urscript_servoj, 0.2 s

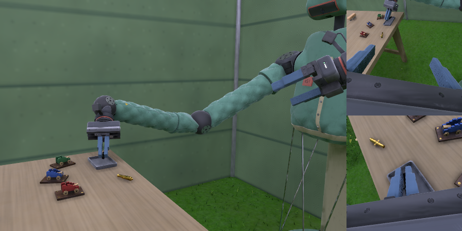R joints 57 8 -29 58 -107 80 -58, 1036 17 42, 12 77 -63, 99 -16 0, 7. L joints 19 36 21 132 86 -92 141, 608 361 255, 54 -71 -46, -84 -40 -37, 110. Torso joints 573. Camera 1100 935 322, -31 -93 -17, -95 32 0
servoj([1.0011, 0.1359, -0.5069, 1.0053, -1.8635, 1.3877, -1.0057]) # right
rq_move(238) # right
servoj([0.3257, 0.6221, 0.3659, 2.3038, 1.5008, -1.6142, 2.4637]) # left
rq_move(0) # left
set_torso([0.573])

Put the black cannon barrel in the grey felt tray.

servoj([0.9927, 0.1377, -0.5092, 0.9924, -1.8598, 1.3775, -1.0240]) # right
rq_move(255) # right
